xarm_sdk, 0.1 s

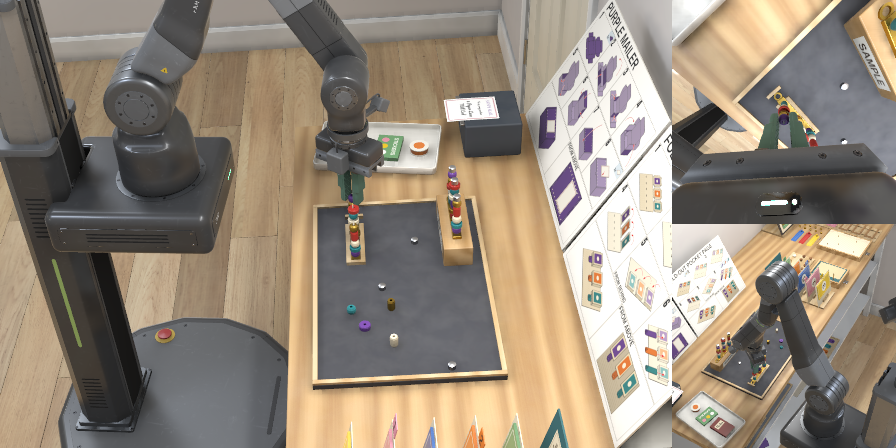R 418 -59 89, 0 0 -100, 87 -50 0, 14. Camera 597 -1517 1244, -11 76 -64, 99 9 -6
arm.set_servo_cartesian([417.8, -58.5, 88.5, -179.9, -0.1, 59.9])
arm.set_gripper_position(112)

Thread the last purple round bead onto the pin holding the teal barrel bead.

arm.set_servo_cartesian([417.7, -58.5, 89.0, -179.9, -0.1, 59.9])
arm.set_gripper_position(228)
